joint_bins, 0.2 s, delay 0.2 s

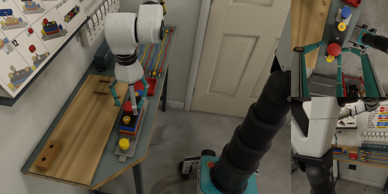R joints 91 11 -109 106 89 -72 -76, 462 96 126, -5 0 -100, -98 18 5, 51, tips 0 -66 200, 13 7 200, -13 7 199. Torso joints 503. Base. Camera 317 540 663, 16 -68 -72, -98 -21 -3

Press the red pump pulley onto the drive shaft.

128 128 128 128 128 128 128 83 128 136 129 124 126 128 131 126 128 128 128 128 128
